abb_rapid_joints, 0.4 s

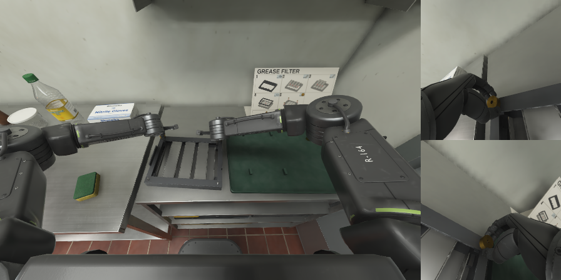R joints 89 18 -115 94 45 -72 108, 566 -44 52, 4 -1 -100, 96 -27 4, 17, tips 10 24 104, 21 55 105, 5 53 104, -8 36 47, -18 35 43. L joints 81 46 -104 99 39 -68 93, 582 234 53, 3 1 -100, -92 -39 -3, 19, tips 13 -25 104, 20 -56 105, 6 -57 105, -8 -35 48, -18 -35 43. Torso joints 789. Base. Head 0 50. Camera 131 1 574, 63 0 -77, 0 -100 0
T_ROB_R: MoveAbsJ [88.8,17.9,-114.7,93.5,45.2,-72.1,108.1], vmax, fine, tool0;
T_ROB_R: g_MoveTo 17.5;
T_ROB_R: Set_thumb [10.0,23.8,104.0];
T_ROB_R: Set_index [20.7,55.1,105.1];
T_ROB_R: Set_middle [4.7,52.6,104.3];
T_ROB_R: Set_ring [-8.4,35.6,46.9];
T_ROB_R: Set_little [-18.1,34.8,42.8];
T_ROB_L: MoveAbsJ [81.5,46.3,-104.2,98.9,38.8,-67.5,93.2], vmax, fine, tool0;
T_ROB_L: g_MoveTo 19.3;
T_ROB_L: Set_thumb [13.3,-24.6,103.7];
T_ROB_L: Set_index [20.2,-55.7,104.7];
T_ROB_L: Set_middle [5.6,-57.2,104.9];
T_ROB_L: Set_ring [-8.0,-34.6,47.9];
T_ROB_L: Set_little [-18.0,-34.7,43.0];
Set_torso [788.7];
Set_base [0.0,0.0,0.0];
Set_head [0.0,50.4];

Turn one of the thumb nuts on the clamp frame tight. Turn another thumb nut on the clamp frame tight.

T_ROB_R: MoveAbsJ [88.8,17.9,-114.7,93.3,45.3,-72.1,108.0], vmax, fine, tool0;
T_ROB_R: g_MoveTo 3.0;
T_ROB_R: Set_thumb [18.1,46.2,95.5];
T_ROB_R: Set_index [17.8,43.0,101.2];
T_ROB_R: Set_middle [5.0,44.5,100.6];
T_ROB_R: Set_ring [-8.5,35.9,46.6];
T_ROB_R: Set_little [-17.8,34.8,42.8];
T_ROB_L: MoveAbsJ [81.4,46.3,-104.2,98.8,38.8,-67.5,93.1], vmax, fine, tool0;
T_ROB_L: g_MoveTo 4.3;
T_ROB_L: Set_thumb [14.2,-45.0,96.1];
T_ROB_L: Set_index [18.2,-45.6,101.6];
T_ROB_L: Set_middle [5.0,-47.0,101.4];
T_ROB_L: Set_ring [-9.0,-35.4,47.2];
T_ROB_L: Set_little [-17.7,-34.5,43.1];
Set_base [0.1,0.0,0.0];
